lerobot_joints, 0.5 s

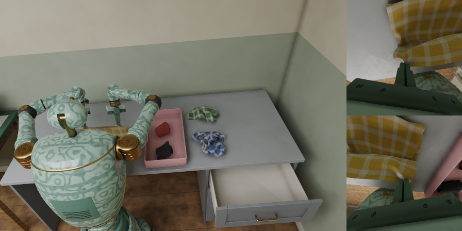R joints 109 26 -93 91 156 -121 87, 465 -102 153, -37 1 -93, 33 -94 -14, 2. L joints 109 27 -94 89 158 -125 81, 474 122 153, -37 2 -93, -40 -91 14, 2. Torso joints 232. Base. Camera -678 -474 1179, 75 1 -66, -4 -100 -7
{"right_j1.pos": 108.7, "right_j2.pos": 25.9, "right_j3.pos": -93.4, "right_j4.pos": 90.8, "right_j5.pos": 156.4, "right_j6.pos": -120.8, "right_j7.pos": 86.6, "right_grip.pos": 2, "left_j1.pos": 109.0, "left_j2.pos": 27.1, "left_j3.pos": -94.1, "left_j4.pos": 88.8, "left_j5.pos": 158.1, "left_j6.pos": -124.6, "left_j7.pos": 81.5, "left_grip.pos": 2, "t1.pos": 232.2, "forward.pos": 0.0, "left.pos": 0.0, "turn_left.pos": 0.0}

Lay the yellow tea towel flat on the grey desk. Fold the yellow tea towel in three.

{"right_j1.pos": 103.9, "right_j2.pos": 26.2, "right_j3.pos": -86.8, "right_j4.pos": 92.0, "right_j5.pos": 156.4, "right_j6.pos": -127.1, "right_j7.pos": 72.0, "right_grip.pos": 2, "left_j1.pos": 104.4, "left_j2.pos": 27.2, "left_j3.pos": -87.6, "left_j4.pos": 89.9, "left_j5.pos": 158.7, "left_j6.pos": -131.3, "left_j7.pos": 67.0, "left_grip.pos": 2, "t1.pos": 232.4, "forward.pos": -0.1, "left.pos": 0.0, "turn_left.pos": 0.0}
